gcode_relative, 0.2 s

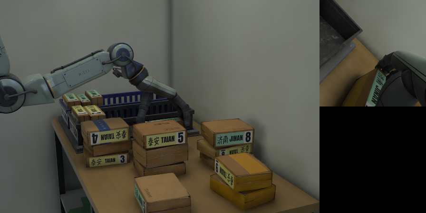R 612 -79 90, -1 -17 -98, 99 -13 1, 115, tips 19 -17 145, 27 134 143, 5 133 148, -16 127 145. Base. Camera -22 -1221 521, 46 84 -27, 88 -48 -1

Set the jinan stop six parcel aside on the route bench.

G91 G1 X0.9 Y-0.2 Z1.7 A0.0 B0.0 C0.0 S114.8
M100 (thumb) 0.9 -2.7 -1.5
M100 (index) 0.0 1.7 -0.5
M100 (middle) 0.0 0.9 -1.1
M100 (ring) 0.0 1.2 -1.0
